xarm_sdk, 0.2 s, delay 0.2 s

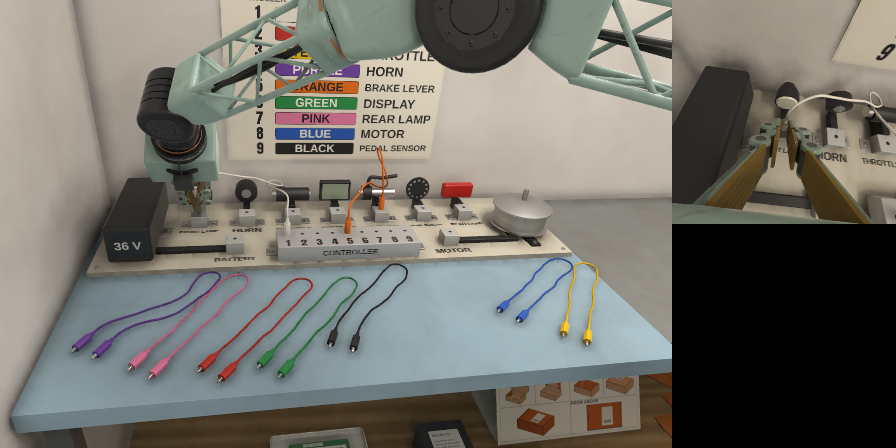R 848 892 931, 62 0 -79, 0 -100 1, 12. Base. Camera -120 771 1414, 86 -17 -49, -16 -99 6
arm.set_servo_cartesian([847.8, 891.8, 930.5, 179.6, -38.0, 0.5])
arm.set_gripper_position(56)
base.move(0.0, 0.0, 0.0)

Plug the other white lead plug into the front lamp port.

arm.set_servo_cartesian([848.0, 892.0, 914.9, 179.7, -38.0, 0.5])
arm.set_gripper_position(0)
base.move(-0.2, 0.0, 0.0)
